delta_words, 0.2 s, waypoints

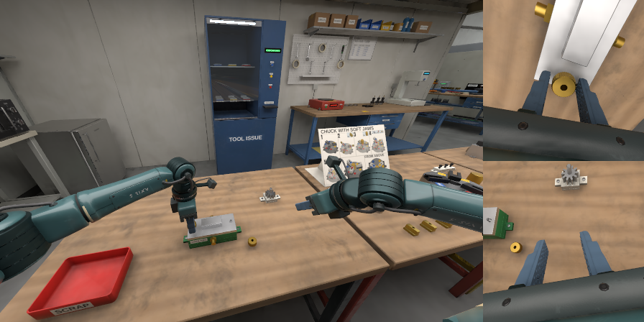R 195 336 366, -28 74 61, 91 0 42, 44. L -166 436 378, 0 100 -1, 33 -1 -94, 36. Base. Camera 506, 0 46 89, 100 0 0

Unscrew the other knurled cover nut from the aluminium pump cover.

R right 0 tipaway 0 L away 1 cw 27 tipright 1 B500500500
